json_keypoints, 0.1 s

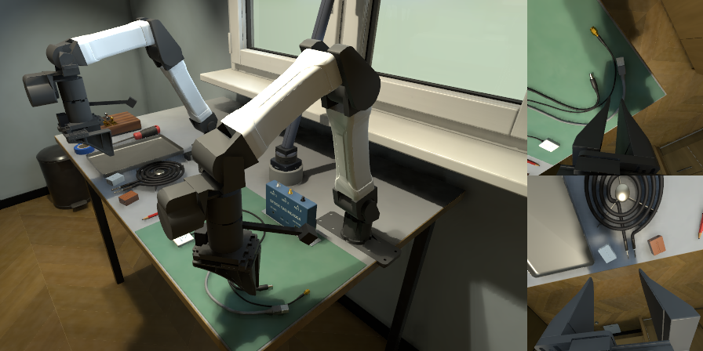R 401 -292 117, 1 2 -100, 3 100 3, 75. L 364 305 51, 1 1 -100, 80 60 1, 16. Camera 623 645 513, -56 -67 -49, -77 64 -1
{"right": {"points": [399.4, -295.2, 237.3, 399.5, -339.7, 116.2, 401.9, -244.8, 118.5]}, "left": {"points": [363.3, 303.6, 171.3, 378.6, 315.9, 51.6, 349.7, 294.1, 51.1]}}

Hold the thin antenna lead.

{"left": {"points": [359.6, 303.5, 156.8, 374.9, 315.4, 37.0, 344.7, 295.3, 36.6]}}
